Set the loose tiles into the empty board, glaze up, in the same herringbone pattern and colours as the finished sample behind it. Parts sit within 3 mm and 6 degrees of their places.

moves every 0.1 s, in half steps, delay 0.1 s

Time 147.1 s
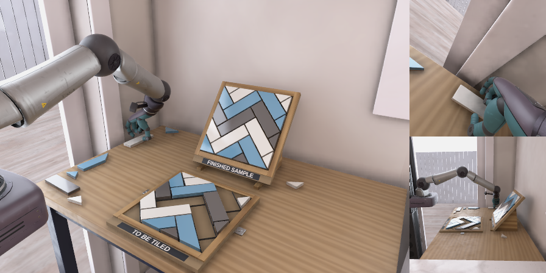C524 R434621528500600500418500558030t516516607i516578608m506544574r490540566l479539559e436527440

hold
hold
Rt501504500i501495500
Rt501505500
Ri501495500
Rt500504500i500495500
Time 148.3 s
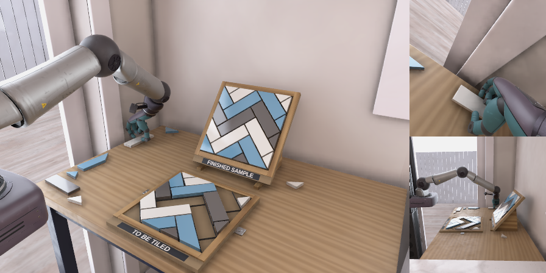C524 R434621527500600500418500558021t516520606i517570607m506544574r490540566l479539559e436527440

Rm500500497r500500497
R501494498t500508498i501491497m500500497r500500497l501501498
R501488498m500500497r500500497l501501498
R501478498m500500497r500500497l500501498
R501468496
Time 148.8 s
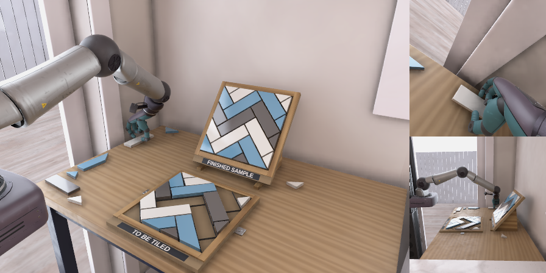C524 R434621527500600500418500558020t517521607i517570608m507544568r490540561l479540555e436527440

R505460486500506500500t501508497m500500497r500501497l500500498
R511456478500512500500
R520458462500520500500m500500497l500501498e505436469
R524464449500526500500e507426459
R533472433500534500500m500501498r499501499l500501498e513420448
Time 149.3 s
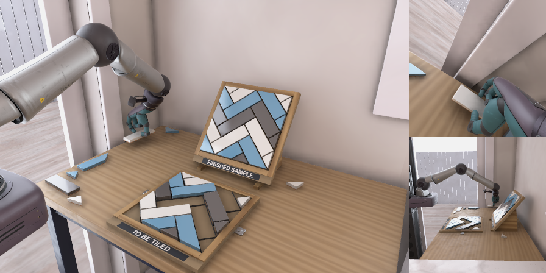C524 R436614525500600500422500562020t517521607i517570608m507544565r491541558l479541552e436519437

R540478420500542500500e517420438
R545486409500548500500e517420431
R549490400500552500500t499508497r500502499e519424425
R555494389500558500500e518428420
R561496381500562500500e520434414
